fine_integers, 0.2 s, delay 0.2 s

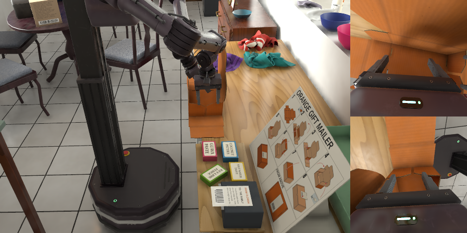R 403 -121 822, 4 1 -100, -100 0 -4, 71. L 403 45 811, 54 0 -84, 10 -99 6, 109. Base. Camera 313 -1296 1560, -4 82 -57, 100 2 -4
40268,-12082,82160,-21983,21938,-423,7145,40256,4524,81107,29778,1716,8740,10879,0,0,0

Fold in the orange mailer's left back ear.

39896,-12075,81325,-22053,21989,-326,7251,37775,9077,85515,26208,11333,6222,4731,1,12,1
